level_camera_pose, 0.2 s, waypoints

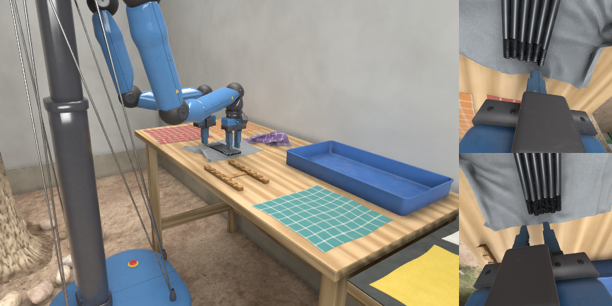R 22 427 1337, 0 100 0, 80 0 60, 31. L -109 459 1508, 0 100 1, -80 0 -60, 0. Base. Camera 478, 0 32 95, 100 -1 0
R506607584500600500580500560031 L473615627500600501420500440000 B500500500

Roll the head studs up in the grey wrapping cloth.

hold
